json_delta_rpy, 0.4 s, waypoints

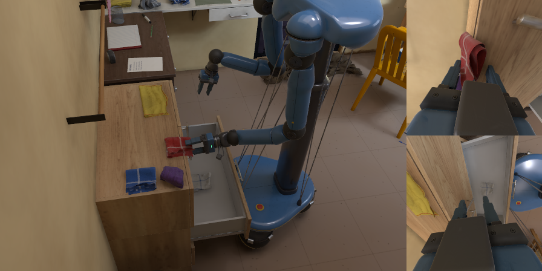R 353 -250 853, 27 0 -96, -96 -1 -27, 40. L 484 88 791, 99 0 -14, -14 0 -99, 60. Base. Camera 643 1333 2124, -13 -70 -71, -98 17 1

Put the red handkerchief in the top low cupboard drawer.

{"right": {"position": {"x": 0.1, "y": -0.1, "z": -0.1}}, "left": {"position": {"x": -5.3, "y": 0.1, "z": 12.1}, "rotation": {"roll": 0.1, "pitch": 0.0, "yaw": 0.0}, "grip": 0.10}, "base": {"forward": 0.1, "left": -0.1, "turn_left": 0.0}}
